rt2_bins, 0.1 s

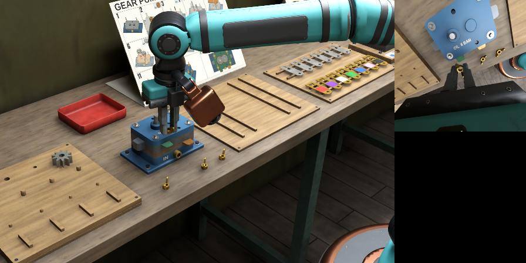R 717 -138 117, 0 -1 -100, -96 -26 0, 14. Camera 937 951 795, -22 -82 -53, -97 24 3

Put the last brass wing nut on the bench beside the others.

0 123 135 113 128 128 114 254
